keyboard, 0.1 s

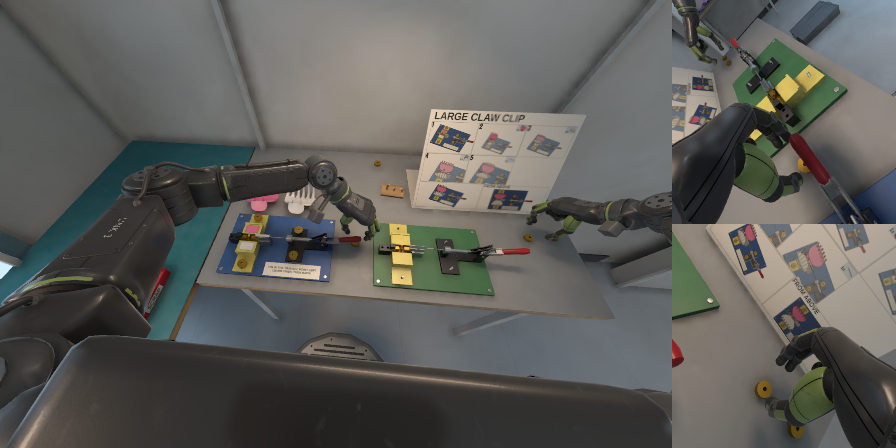R 592 545 350, 0 100 0, -38 0 93, 41, tips 15 19 124, 24 75 125, 7 75 125, -10 40 66, -21 39 59. L 60 545 335, -1 100 0, -97 -1 24, 40, tips 15 -19 124, 24 -74 125, 6 -74 125, -10 -40 66, -21 -39 59. Base. Head 5 56. Camera 610, 0 83 56, 100 0 0

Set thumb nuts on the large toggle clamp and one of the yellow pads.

R> f12 x7 L> f11 s1 x7 thumb 0 -2 0
